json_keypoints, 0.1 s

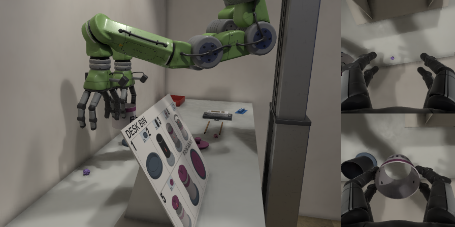R 468 175 184, 0 1 -100, 0 100 1, 75, tips 19 -47 147, 18 44 147, -18 44 147, -18 -47 146. L 457 388 211, 4 -1 -100, 20 98 0, 96, tips 19 56 147, 18 -56 147, -18 -55 147, -18 56 147. Base. Camera 63 1200 465, 21 -94 -26, -97 -22 2
{"right": {"points": [468.2, 174.4, 303.6, 468.5, 127.5, 183.3, 468.5, 222.9, 183.9], "thumb": [18.7, -47.1, 146.7], "index": [18.4, 44.3, 146.5], "middle": [-18.4, 44.1, 146.6], "ring": [-18.4, -46.5, 146.5]}, "left": {"points": [452.6, 388.6, 331.1, 468.7, 444.5, 211.3, 445.0, 331.1, 211.2], "thumb": [18.9, 56.2, 146.5], "index": [18.4, -55.6, 147.0], "middle": [-18.4, -55.2, 146.9], "ring": [-18.4, 56.0, 146.9]}, "base": [0.0, 0.0, 0.000]}

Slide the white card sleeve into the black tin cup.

{"right": {"points": [473.1, 170.2, 313.7, 472.9, 129.8, 193.7, 473.0, 210.3, 193.6], "thumb": [18.4, -35.5, 145.9], "index": [18.4, 20.9, 143.6], "middle": [-18.4, 20.9, 143.6], "ring": [-18.4, -18.8, 142.6]}, "left": {"points": [452.3, 388.5, 331.3, 468.4, 444.7, 211.5, 444.6, 330.8, 211.3], "thumb": [18.8, 56.4, 146.5], "index": [18.4, -56.0, 146.9], "middle": [-18.4, -55.6, 146.8], "ring": [-18.4, 56.4, 146.9]}}
